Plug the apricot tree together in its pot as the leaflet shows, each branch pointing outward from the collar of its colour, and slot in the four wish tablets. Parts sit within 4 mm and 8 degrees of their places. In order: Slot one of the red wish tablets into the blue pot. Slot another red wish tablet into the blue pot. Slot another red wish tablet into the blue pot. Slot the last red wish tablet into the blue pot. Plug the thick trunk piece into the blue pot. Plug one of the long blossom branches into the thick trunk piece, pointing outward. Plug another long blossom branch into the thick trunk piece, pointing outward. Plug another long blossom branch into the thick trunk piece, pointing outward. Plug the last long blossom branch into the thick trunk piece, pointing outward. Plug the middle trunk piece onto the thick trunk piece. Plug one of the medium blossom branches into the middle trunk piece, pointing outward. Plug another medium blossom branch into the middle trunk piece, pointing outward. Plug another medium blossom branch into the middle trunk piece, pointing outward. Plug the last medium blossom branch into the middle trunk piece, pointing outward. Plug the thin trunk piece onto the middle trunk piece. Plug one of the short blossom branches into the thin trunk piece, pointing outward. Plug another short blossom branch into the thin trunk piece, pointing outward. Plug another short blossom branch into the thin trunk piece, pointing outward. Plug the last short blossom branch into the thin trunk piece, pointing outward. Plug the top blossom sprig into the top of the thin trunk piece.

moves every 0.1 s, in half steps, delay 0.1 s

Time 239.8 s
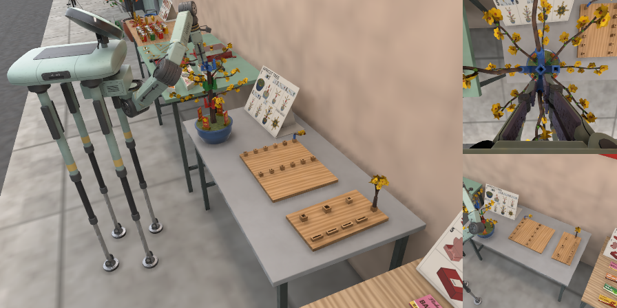C534 R456656694513599504531499405012e426642618

R500506500
R500506500
hold
hold
R500496500
R500490500
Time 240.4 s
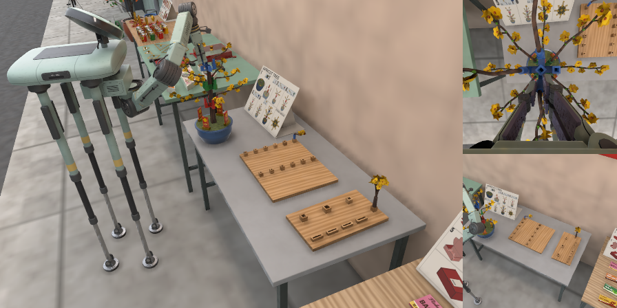C534 R456656694513599504531500405012e426642618

R497490497
R494496494
hold
R497502497
R500504500
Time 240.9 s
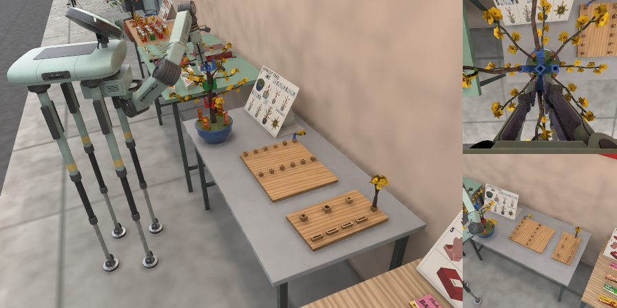C534 R455655694513599504531500405012e426642617

R500506500
R500508500
R500508500
hold
hold
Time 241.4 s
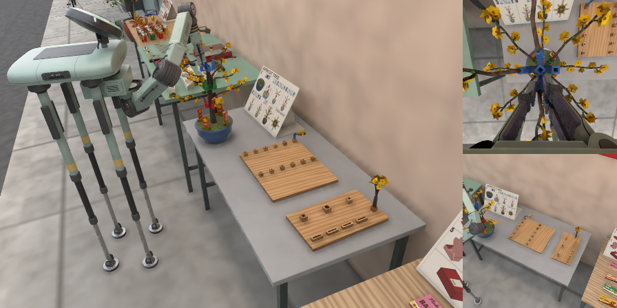C534 R455656694513599504531499405012e426642617

hold
R500496500
R501490501
R509490503
R513496504
R511500503
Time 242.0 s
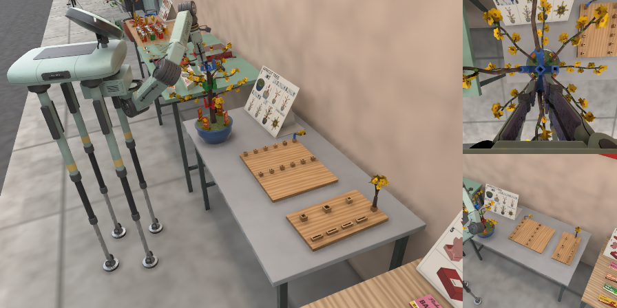C534 R457655694513599504531499405012e426641618

R506502503
R501504501
R500506500
R500508500
R500506500
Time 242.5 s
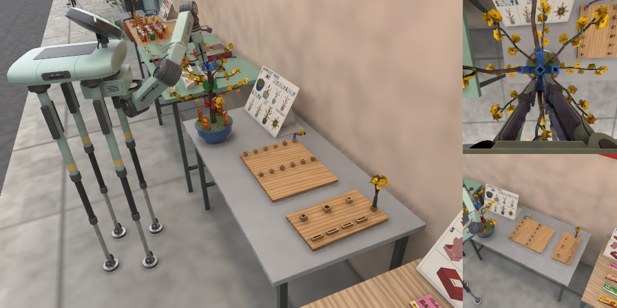C534 R457656694513599504531500405012e427642618

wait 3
R500498500
R500492500
R500486500
R500484500
hold
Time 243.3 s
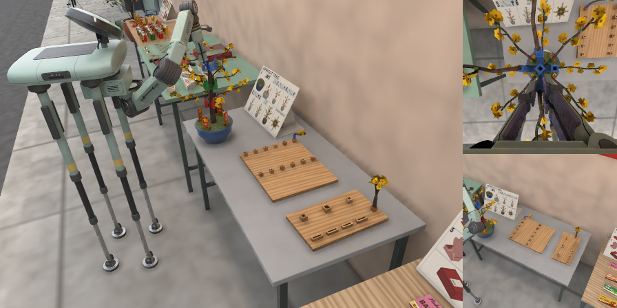C534 R457654694513599504531500405012e426641619

hold
hold
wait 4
R500504497
R497510494
R499510496500502500500
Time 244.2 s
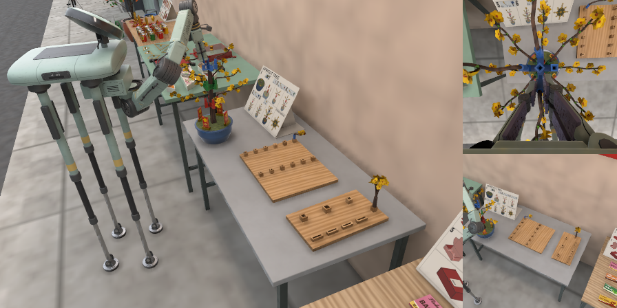C534 R457654694513599504531499405012e426641618

R499506499
R500504500
R500506500
R500506500
R500506500
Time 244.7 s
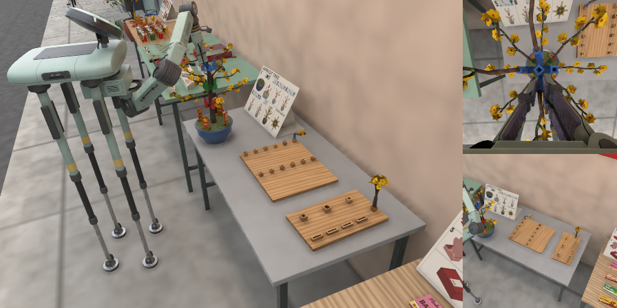C534 R457656694514599504530499405012e426642617

hold
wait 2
R500498500
R500492500
R500492503
R497494506
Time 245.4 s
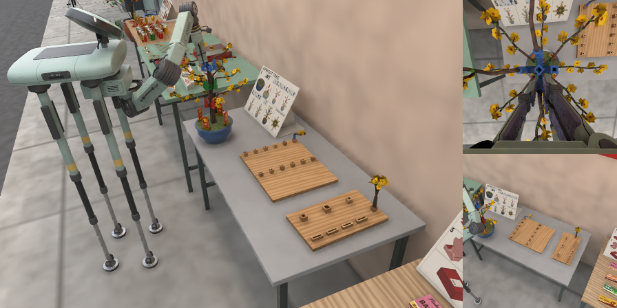C534 R457655694513599504530499405012e426641618

R497500506
R500502503
R500504500
R500506500
R500508500
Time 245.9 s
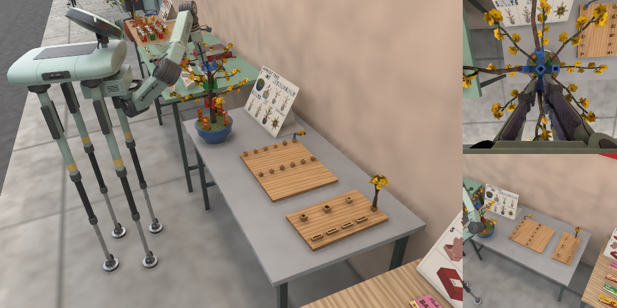C534 R457655695513599504530499405012e426641618

R500508500
hold
hold
hold
R501496499
R501492499
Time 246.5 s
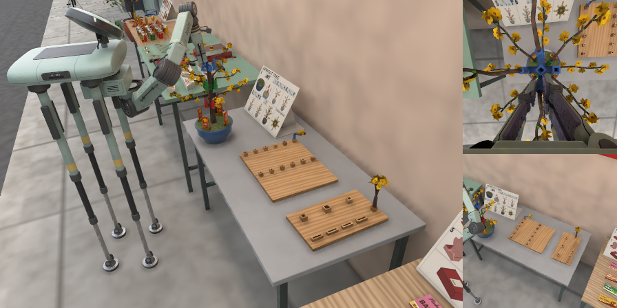C534 R457656695513599504530500405012e426641618

R504492499
R508494497
R508498497
R504502499
R500506500
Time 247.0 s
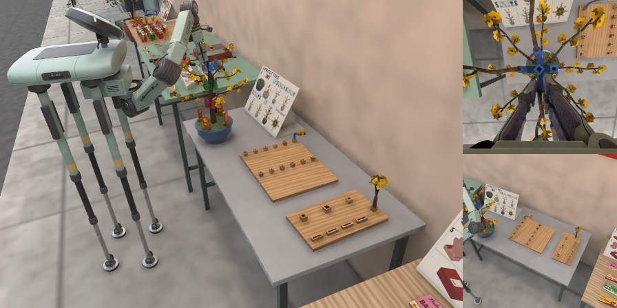C534 R458655694513599504530500405012e426641618

R500506500
R500506500
R500508500
hold
hold
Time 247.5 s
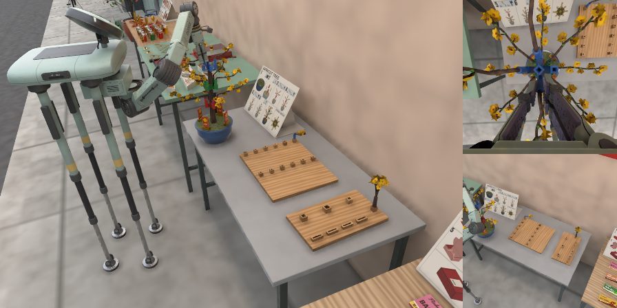C534 R458656694514599504530499405012e426642618

hold
hold
hold
R503498500e506504503
R503494500
